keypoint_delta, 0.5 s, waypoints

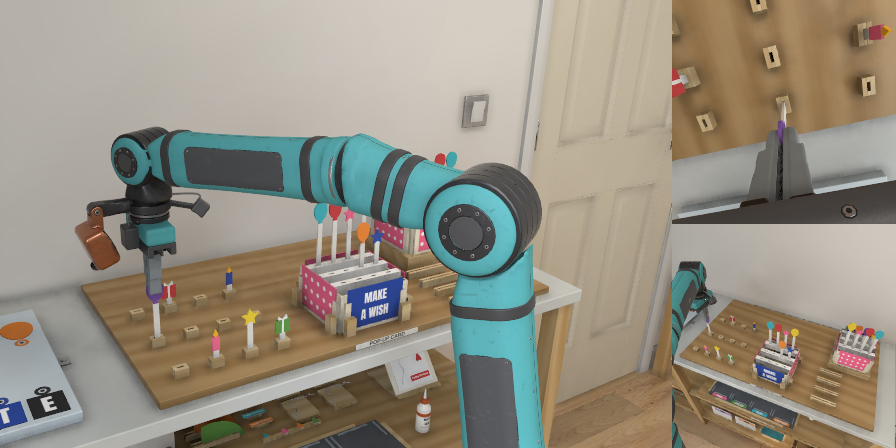R -287 524 1083, 0 100 0, 54 0 -84, 2. Base. Camera 654, 1 35 94, 100 -4 0

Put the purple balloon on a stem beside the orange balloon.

R582401538503499497498499504 B500500500
